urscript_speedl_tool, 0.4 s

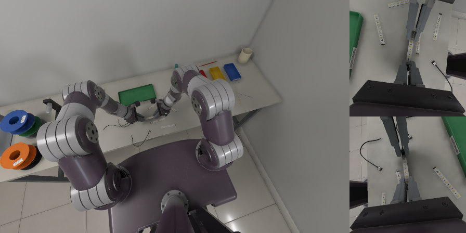R -126 817 405, -56 81 -16, -28 0 96, 11. L -212 808 380, 46 88 14, 29 0 -96, 11. Camera 849, 0 90 44, 100 0 0

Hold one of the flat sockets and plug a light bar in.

speedl(in_tool([-0.018, -0.001, -0.013, 0.00, 0.00, 0.00]), a=5) # right
rq_move(255) # right
speedl(in_tool([0.000, 0.000, 0.000, 0.00, 0.00, 0.00]), a=5) # left
rq_move(255) # left
